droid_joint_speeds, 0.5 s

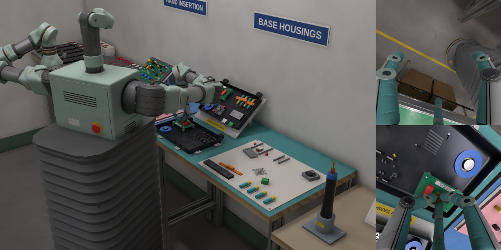R joints 76 13 -81 75 -141 112 139, 559 -40 832, 0 0 -100, 42 91 0, 11, tips 0 -13 145, 13 5 145, -12 8 146. L joints 113 97 -79 138 -128 151 -72, 220 422 1041, 0 0 -100, 56 -83 0, 142, tips 0 82 147, 71 -41 147, -71 -41 147. Torso joints 329. Base. Camera -1076 -987 1711, 78 44 -44, 48 -88 -2

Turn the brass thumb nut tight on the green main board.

[0.01, 0.00, 0.00, 0.01, 0.00, 0.01, 0.00, 0.89, 0.000, -0.010, 0.005, 0.016, 0.009, 0.007, -0.014, 0.008, 0.008, 0.00, 0.00, 0.00, 0.00, 0.00, 0.00, 0.00, 0.00, 0.000, 0.000, 0.000, 0.000, 0.000, 0.000, 0.000, 0.000, 0.000, 0.000, 0.000, 0.000, 0.000]
